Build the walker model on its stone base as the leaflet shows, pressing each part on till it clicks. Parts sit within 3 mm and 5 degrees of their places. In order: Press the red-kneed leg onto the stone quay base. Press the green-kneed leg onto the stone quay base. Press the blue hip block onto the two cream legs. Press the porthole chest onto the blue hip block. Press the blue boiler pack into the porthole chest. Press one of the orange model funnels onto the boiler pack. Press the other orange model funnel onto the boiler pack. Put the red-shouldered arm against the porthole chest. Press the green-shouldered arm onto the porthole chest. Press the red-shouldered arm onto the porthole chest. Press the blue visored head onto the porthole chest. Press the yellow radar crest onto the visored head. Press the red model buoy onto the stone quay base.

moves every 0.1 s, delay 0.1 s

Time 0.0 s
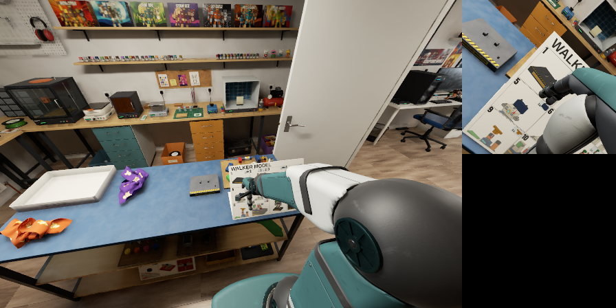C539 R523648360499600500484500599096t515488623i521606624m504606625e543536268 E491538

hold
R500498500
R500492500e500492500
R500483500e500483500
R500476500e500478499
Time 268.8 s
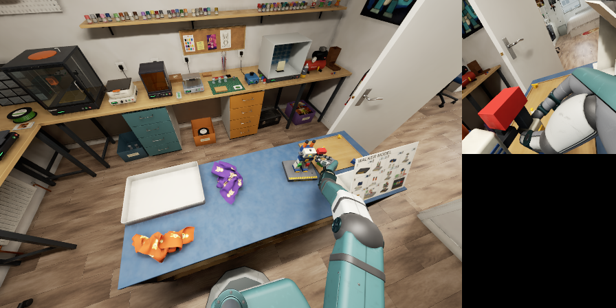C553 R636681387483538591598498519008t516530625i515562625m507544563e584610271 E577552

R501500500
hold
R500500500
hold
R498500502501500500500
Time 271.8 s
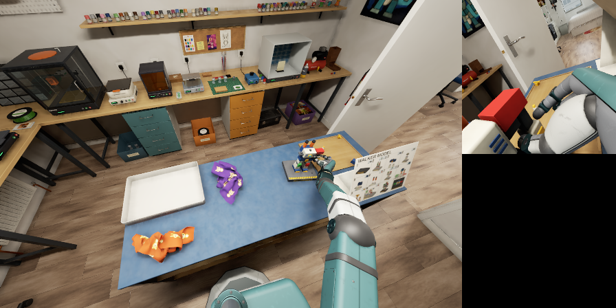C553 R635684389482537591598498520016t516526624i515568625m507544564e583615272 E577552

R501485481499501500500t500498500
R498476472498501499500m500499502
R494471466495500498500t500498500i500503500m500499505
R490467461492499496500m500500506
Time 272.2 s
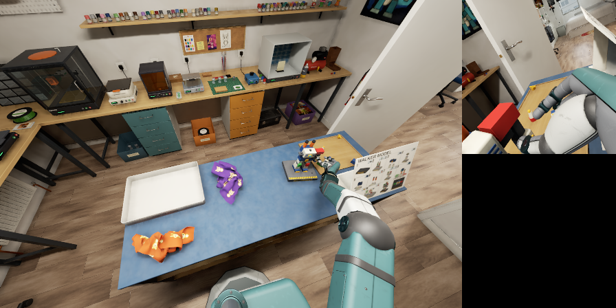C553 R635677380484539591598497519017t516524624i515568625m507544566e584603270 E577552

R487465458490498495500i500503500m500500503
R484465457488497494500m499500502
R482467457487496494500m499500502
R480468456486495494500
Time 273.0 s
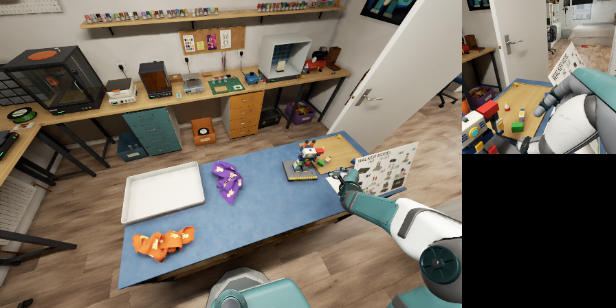C553 R622652343485570570594489531020t516522624i515572625m506543573e575556248 E577552

R477472457482490493500
R478474458481489493500
R479477462481488493500
R484483472483488494500
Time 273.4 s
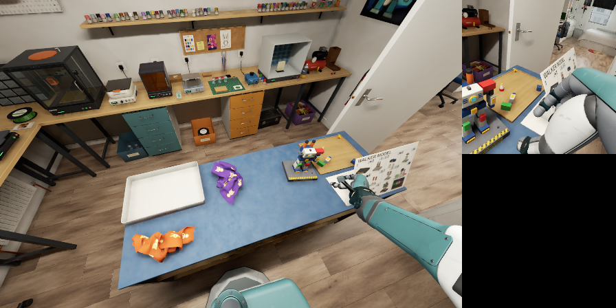C553 R613641325486586549588489546020t516522624i515572625m506543574e565542231 E577552

R489488483485489496500
R494494492490493498500
hold
hold
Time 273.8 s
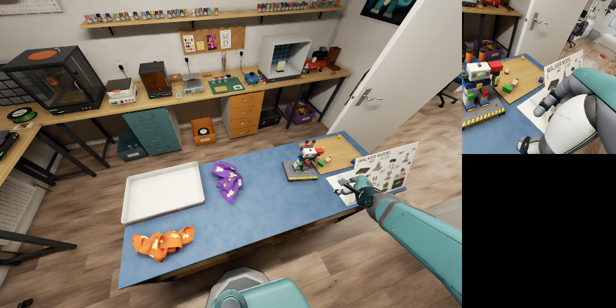C553 R609637317486594531581493558020t516522624i515572625m506543574e559537222 E577552

hold
hold
B502500500
B506500500
B511500500
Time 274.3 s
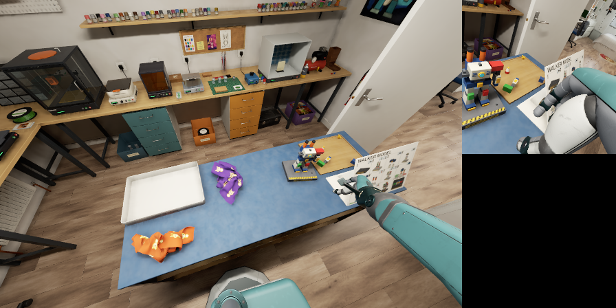C553 R609637317485594531581493558020t516522624i515572625m506543574e559537222 E577552

B515500500
B519500501
B523500501
B528500501
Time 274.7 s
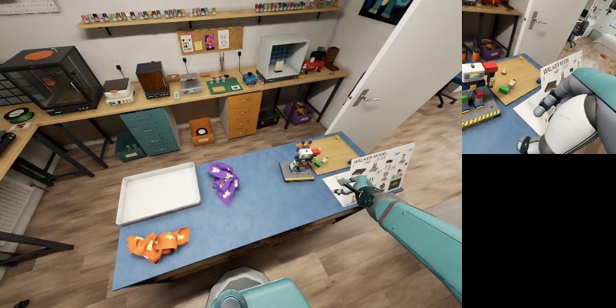C553 R609637317485594531581493558020t516522624i515572625m506543574e558537222 E577552

B532500501
B536500501
B540500501
B544500501
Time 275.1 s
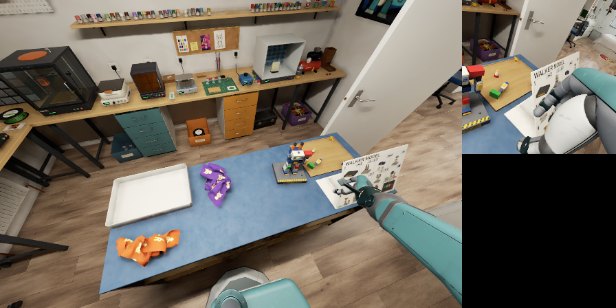C553 R609637317485594531581493558020t516522624i515572625m506543574e557537221 E577552

B548500501
B551500502
B554500502
B558500502
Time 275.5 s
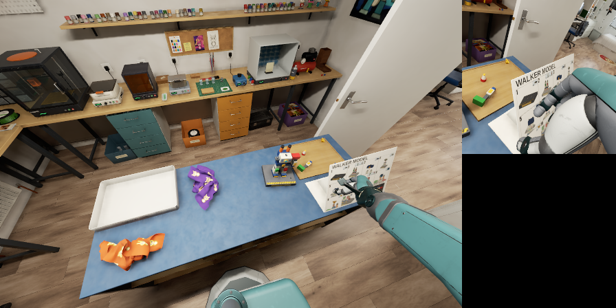C553 R609637317485594531581493558020t516522624i515572625m506543574e556537221 E577552

B561500502
B563500502
B565500502
B569500502
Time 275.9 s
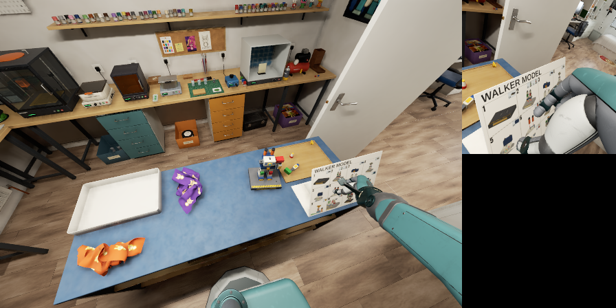C553 R609637317485594531581493558020t516522624i515572625m506543574e556537221 E577552

B571500502
B573500502
B574500502
B576500502
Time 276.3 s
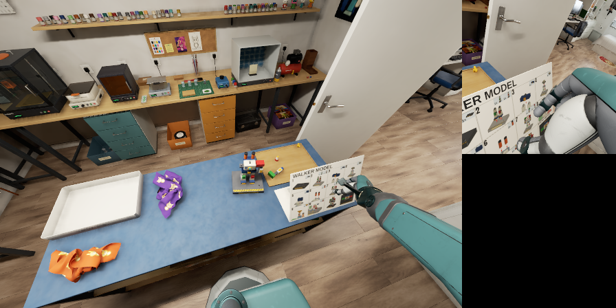C553 R609637317485594531581493558020t516522624i515572625m506543574e555537221 E577552

B576500502
B578500502
B578500502
B579500502
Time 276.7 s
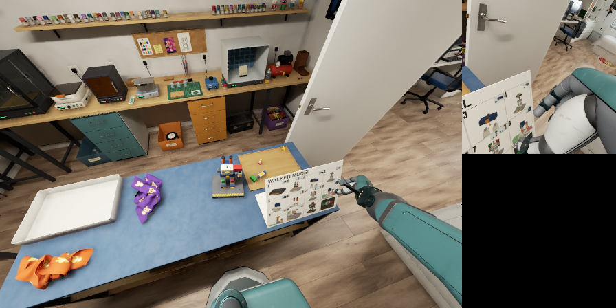C553 R609637317485594531581493558020t516522624i515572625m506543574e555537221 E577552

B579500502
B579500502
B579500503
B579500503
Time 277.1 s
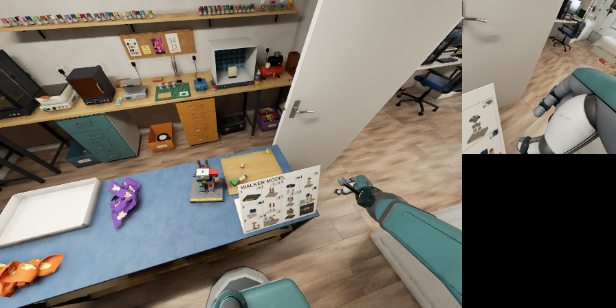C553 R609637317485594531581493558020t516522624i515572625m506543574e555537221 E577552

B577500502
B576500502
B575500502
B574501502
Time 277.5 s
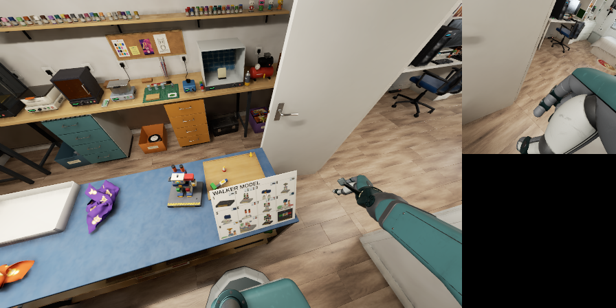C553 R609637317485594531581493558020t516522624i515572625m506543574e555537221 E577552

B572501502
B570500501
B567500500
B564500501
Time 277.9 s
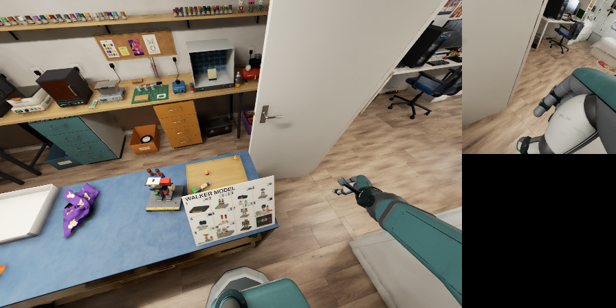C553 R609637317485594531581493558020t516522624i515572625m506543574e556537221 E577552

B562500502
B560500501
B556500502
B553500502
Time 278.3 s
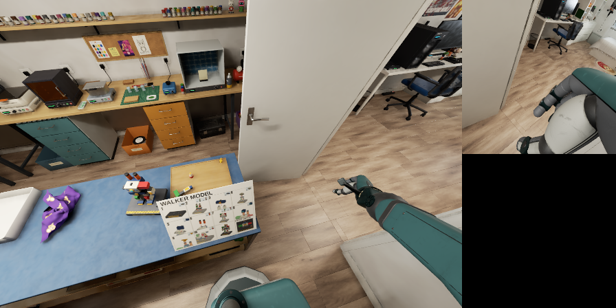C553 R609637317485594531581493558020t516522624i515572625m506543574e556537221 E577552

B550500501
B547500501
B542500501
B538500501
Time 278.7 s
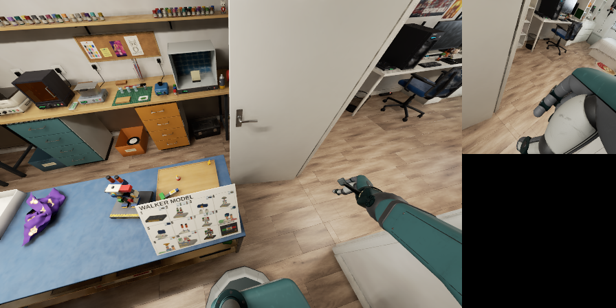C553 R609637317485594531581493558020t516522624i515572625m506543574e557537221 E577552

B534500501
B531500501
B527500501
B522500501
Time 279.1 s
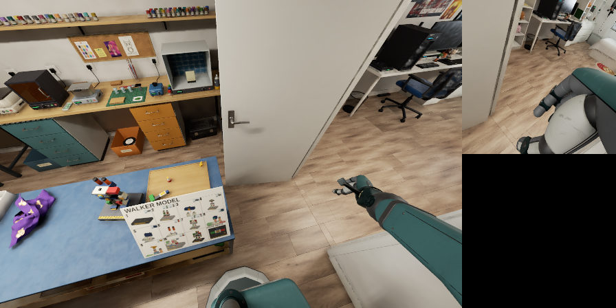C553 R609637317485594531581493558020t516522624i515572625m506543574e558537222 E577552

B517500500
B513500500
B509500500
hold
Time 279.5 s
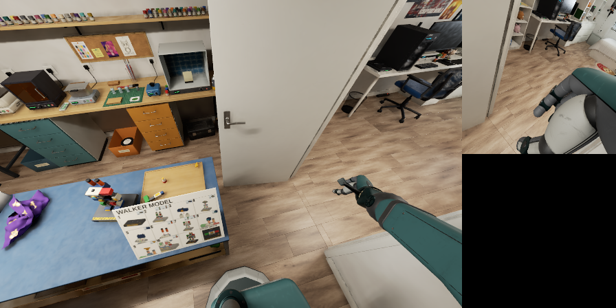C553 R609637317485594531581493558020t516522624i515572625m506543574e559537222 E577552

hold
hold
hold
hold
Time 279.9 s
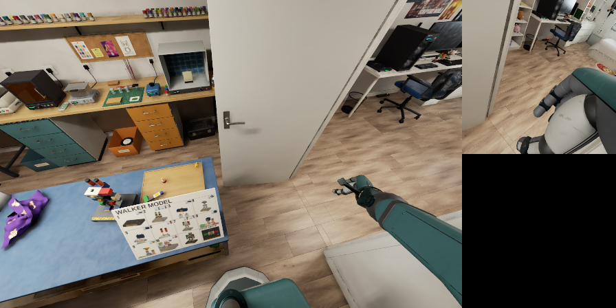C553 R609637317485594531581493558020t516522624i515572625m506543574e559537222 E577552

B500500501
B502500504
B506500508
B511500514
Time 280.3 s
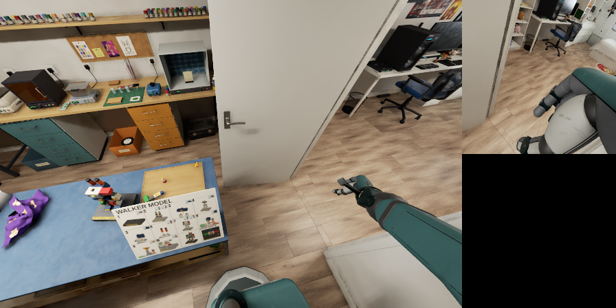C553 R609637317485594531581493558020t516522624i515572625m506543574e559537222 E577552

B515500520
R500500501 B518500526
B521501532
B525501537
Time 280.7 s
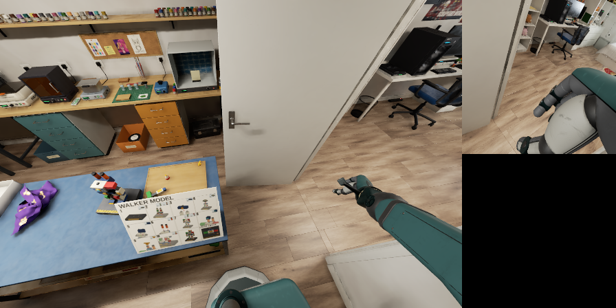C553 R609637317485594531581493559020t516522624i515572625m506543574e559537221 E577552

B529501541
B533501545
R500500500 B536502551
B539502556
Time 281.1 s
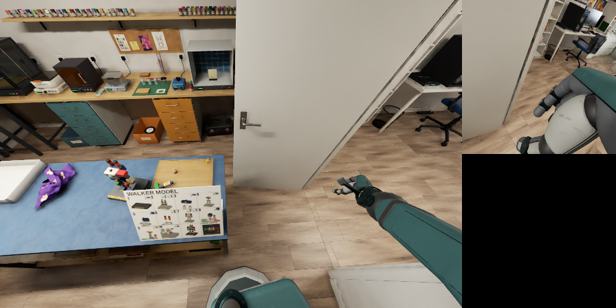C553 R609637317485594531581493559020t516522624i515572625m506543574e558537221 E577552

B542502560
B545503563
B548503568
B551503570
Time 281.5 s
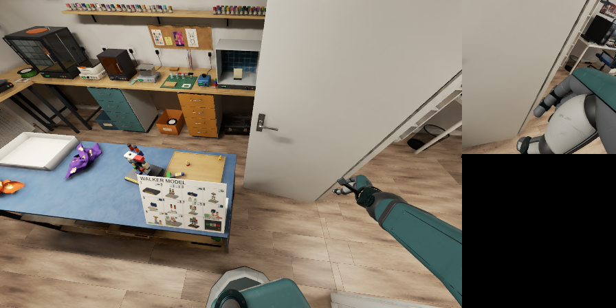C553 R609637317485594531581493559020t516522624i515572625m506543574e557537221 E577552

R499500501 B553504573
B555504578
B557504579
B558505581
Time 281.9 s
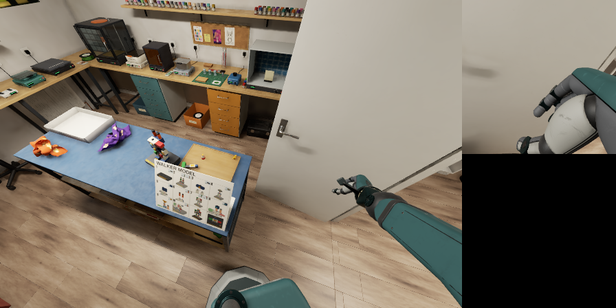C553 R609637318485594531581493559020t516522624i515572625m506543574e557537221 E577552

B560505585
B561505585
B562505586
B563506588
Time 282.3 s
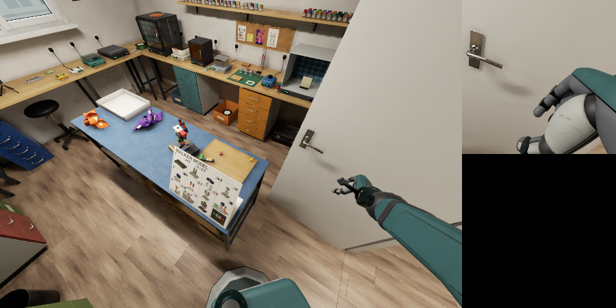C553 R609637318485594531581493559020t516522624i515572625m506543574e557537220 E577552

B563506588
B563506587
B563506587
B563506587
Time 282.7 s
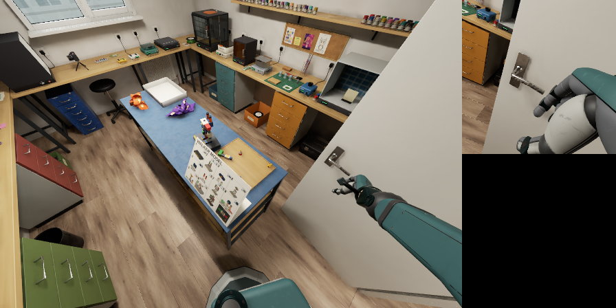C553 R609637318485594531581493559020t516522624i515572625m506543574e557537220 E577552

B563506587
B562505585
B561505584
B560505584
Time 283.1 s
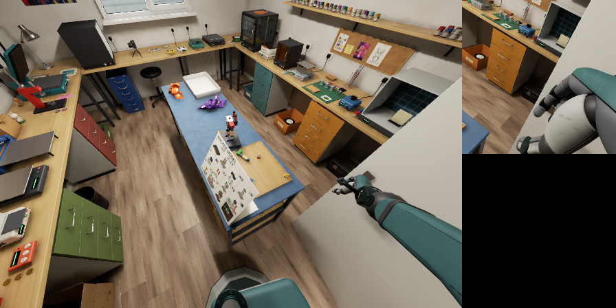C553 R609637318485594531581493559020t516522624i515572625m506543574e557537220 E577552

B558505582
B556505579
B554505576
B552505572
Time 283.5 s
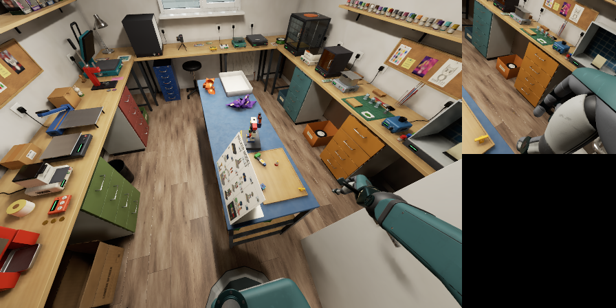C553 R609637318485594531581493559020t516522624i515572625m506543574e557537221 E577552

B550504567
B548504563
R500500500 B545503559
B541503555
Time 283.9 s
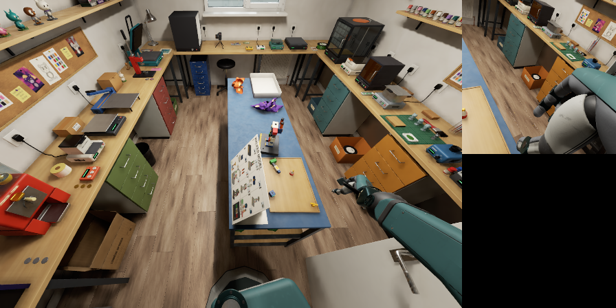C553 R609637318485594531581493559020t516522624i515572625m506543574e557537221 E577552

B538503550
B535502545
R500500499 B532502539
B529502535
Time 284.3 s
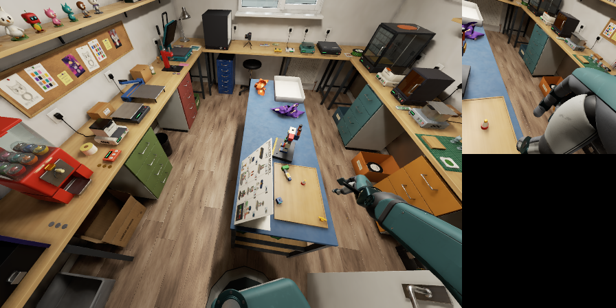C553 R609637317485594531581493559020t516522624i515572625m506543574e558537221 E577552

B525501530
B521501523
B517501520
B514501517
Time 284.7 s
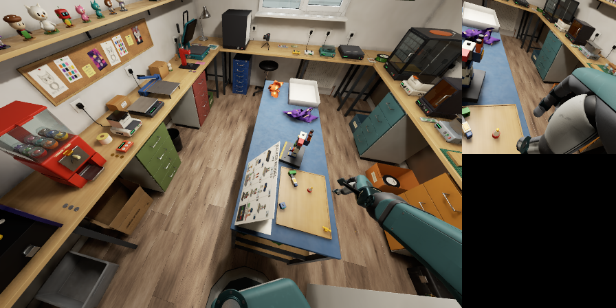C553 R609637317485594531581493559020t516522624i515572625m506543574e558537221 E577552

R500500500 B510501512
B506500507
hold
hold
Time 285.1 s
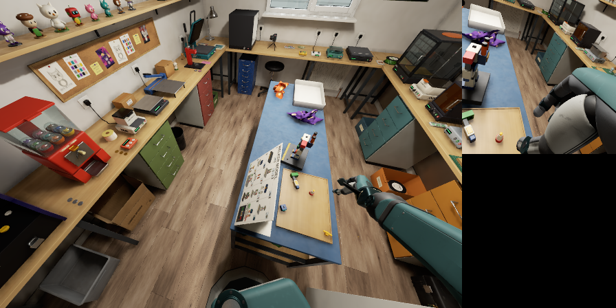C553 R609637317485594531581493559020t516522624i515572625m506543574e559537222 E577552

hold
hold
hold
hold
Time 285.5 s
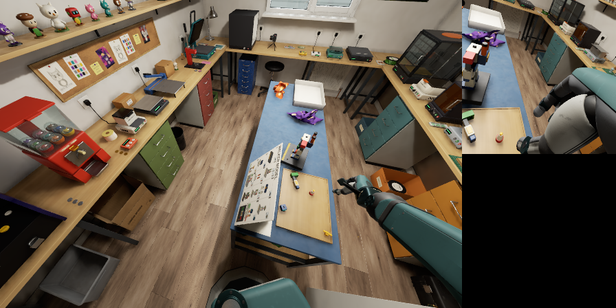C553 R609637317485594531581493559020t516522624i515572625m506543574e559537222 E577552

hold
hold
hold
R503507497496496497500
R507515492493492494500
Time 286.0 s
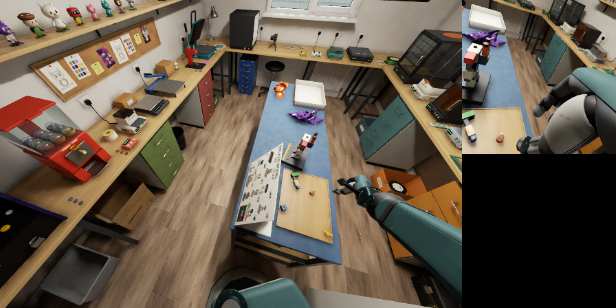C553 R609637317485594531581493559020t516522624i515572625m506543574e559537222 E577552

R512528486490490491500
R516540481489489491500
R518548478489490491500
R518552476490491492500
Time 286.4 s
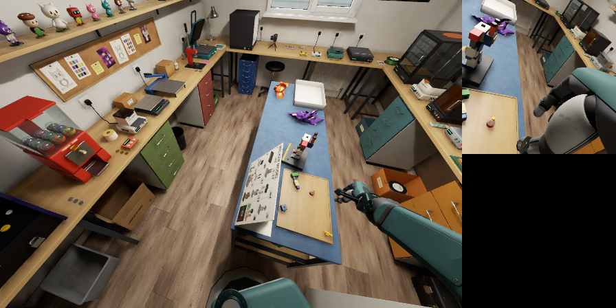C553 R614648312493598517572493570020t516522624i515572625m506543574e564539226 E577552

R517553476490491493500
R516554477491492493500
R515555477492493494500
R513556478493494495500
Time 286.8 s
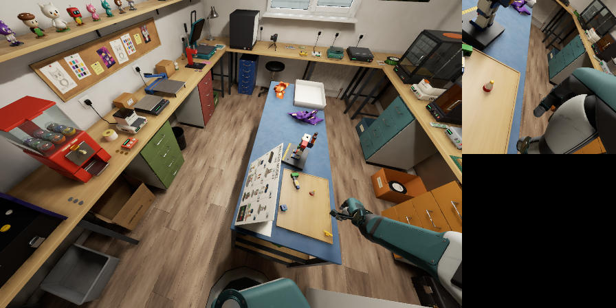C553 R621670302502600503561497579020t516522624i515572625m506543574e574547235 E577552

R511553482494495496500
R509549485495496497500
R506542490
R503533493
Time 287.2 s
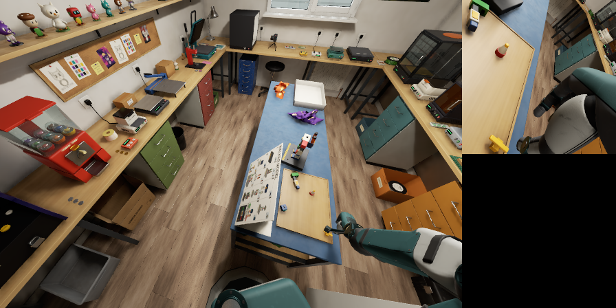C553 R626693294508599494555501583020t516522624i515572625m506543574e585559244 E577552

R502519496
hold
hold
R500499500500500500500
